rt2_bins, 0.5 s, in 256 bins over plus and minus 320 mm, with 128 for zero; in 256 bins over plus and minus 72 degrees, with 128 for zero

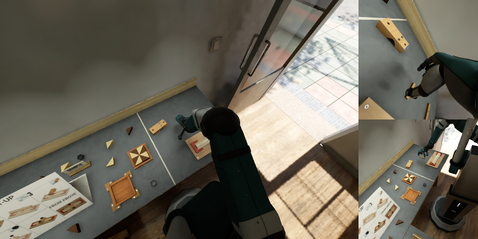R 275 570 100, 27 0 -96, 2 100 0, 42, tips 15 8 125, 15 86 126, 6 43 74. Base. Head 53 60. Camera -20 227 955, 30 39 -87, 79 -61 0

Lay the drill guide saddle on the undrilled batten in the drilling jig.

0 91 166 128 127 137 134 134 128 128 128 128 128 128 128 128 128 128 128 128 128 128
